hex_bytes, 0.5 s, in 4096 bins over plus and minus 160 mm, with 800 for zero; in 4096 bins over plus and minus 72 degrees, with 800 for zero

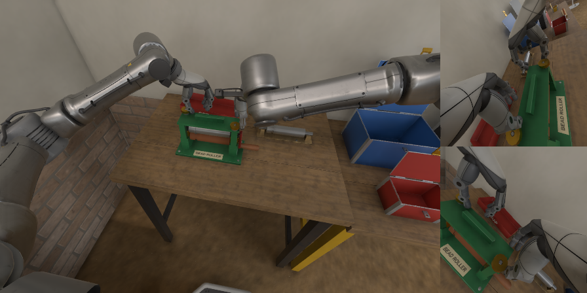R 67 411 495, 0 100 0, 0 0 100, 44, tips 14 21 134, 26 80 135, 7 81 135, -11 43 71. L -75 411 552, 0 100 -1, -89 0 -45, 37, tips 15 -28 134, 25 -80 135, 6 -81 135, -11 -81 131. Base. Head 9 47. Camera 572, 0 74 67, 100 0 0

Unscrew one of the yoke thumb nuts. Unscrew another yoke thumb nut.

8778B97FF800800800A228008008008008008008008008008008008006DF7D18008008008009457F0856803800800800800800800800800800800800800800800
